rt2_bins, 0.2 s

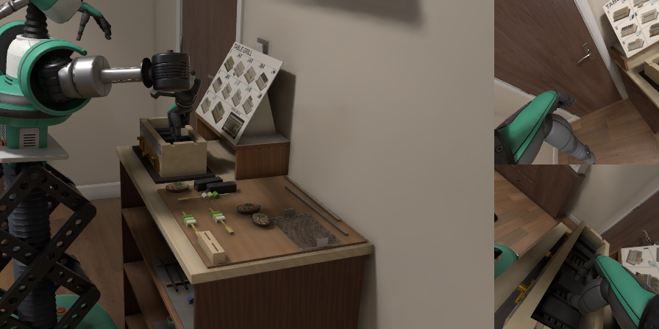R 445 -53 934, 0 -5 -100, 17 98 -5, 13, tips 15 28 124, 15 68 125, 6 44 63, -10 43 56, -22 42 51. L 364 497 1189, 0 0 -100, -100 0 0, 96, tips 15 12 123, 21 -106 124, 4 -106 125, -13 -107 122, -28 -104 102. Base. Camera -363 -1726 1525, 51 79 -34, 84 -53 5

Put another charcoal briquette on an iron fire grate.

0 128 128 120 128 128 128 255 128 128 128 128 128 128 128 128 128 128 128 128 128 128 128 128 128 128 128 128 128 0 128 128 128 128 128 128 128 128 128 128 128 128 128 128 128 128 128 128
